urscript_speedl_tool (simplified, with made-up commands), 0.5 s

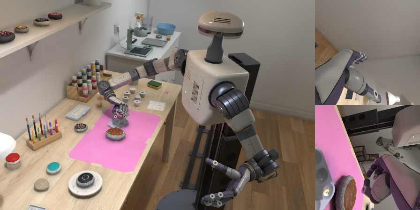R -133 942 1391, 8 71 -70, 94 -28 -18, 0, tips 18 35 106, 19 54 108, 7 44 67, -9 41 60, -21 40 55. L 202 628 640, -98 -17 4, 11 -42 90, 96, tips 15 12 123, 21 -106 124, 4 -106 125, -13 -107 122, -28 -104 102. Base. Camera 1030, 4 51 86, 100 -8 0

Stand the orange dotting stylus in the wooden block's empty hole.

right: speedl(in_tool([-0.067, -0.043, -0.034, 0.08, -0.05, 0.70]), a=5)
right: rq_move(254)
right: set_thumb([0.000, 0.000, 0.000])
right: set_index([0.000, 0.000, 0.000])
right: set_middle([0.000, 0.000, 0.000])
right: set_ring([0.000, 0.000, 0.000])
right: set_little([0.000, 0.000, 0.000])
left: speedl(in_tool([0.000, 0.000, 0.000, 0.00, 0.00, 0.00]), a=5)
left: rq_move(0)
left: set_thumb([0.000, 0.000, 0.000])
left: set_index([0.000, 0.000, 0.000])
left: set_middle([0.000, 0.000, 0.000])
left: set_ring([0.000, 0.000, 0.000])
left: set_little([0.000, 0.000, 0.000])
set_base([0.000, 0.000, 0.000])
